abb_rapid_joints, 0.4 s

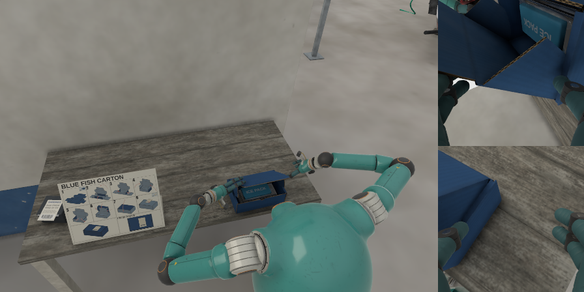R joints 48 83 -51 125 57 -46 125, 475 -249 119, 54 30 -79, 49 -87 1, 98, tips 0 -59 145, 12 57 147, -12 57 147. L joints 27 50 -24 112 102 -39 -73, 450 79 153, 31 -91 -28, 27 36 -89, 99, tips 0 58 146, 12 -58 147, -12 -57 147. Torso joints 472. Base. Camera -324 463 1236, 68 -26 -69, -34 -94 2
T_ROB_R: MoveAbsJ [48.2,82.9,-50.6,125.2,56.8,-45.7,125.2], vmax, fine, tool0;
T_ROB_R: g_MoveTo 98.4;
T_ROB_R: Set_thumb [0.0,-58.6,145.3];
T_ROB_R: Set_index [11.5,56.9,146.6];
T_ROB_R: Set_middle [-11.5,56.9,146.7];
T_ROB_L: MoveAbsJ [27.1,50.1,-24.4,112.4,102.1,-39.4,-73.0], vmax, fine, tool0;
T_ROB_L: g_MoveTo 98.9;
T_ROB_L: Set_thumb [0.0,58.3,145.7];
T_ROB_L: Set_index [11.5,-58.4,146.5];
T_ROB_L: Set_middle [-11.5,-57.1,146.8];
Set_torso [471.9];
Set_base [0.0,0.0,0.0];

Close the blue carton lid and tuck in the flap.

T_ROB_R: MoveAbsJ [45.0,85.2,-49.8,114.6,93.6,-28.7,90.6], vmax, fine, tool0;
T_ROB_R: g_MoveTo 98.5;
T_ROB_R: Set_thumb [0.0,-58.9,145.2];
T_ROB_R: Set_index [11.5,57.3,146.5];
T_ROB_R: Set_middle [-11.5,57.3,146.7];
T_ROB_L: MoveAbsJ [33.3,58.9,-31.0,120.6,87.3,-42.0,-51.6], vmax, fine, tool0;
T_ROB_L: g_MoveTo 97.6;
T_ROB_L: Set_thumb [0.0,58.6,145.7];
T_ROB_L: Set_index [11.5,-55.2,147.2];
T_ROB_L: Set_middle [-11.5,-57.1,146.7];
Set_base [0.0,0.1,0.0];
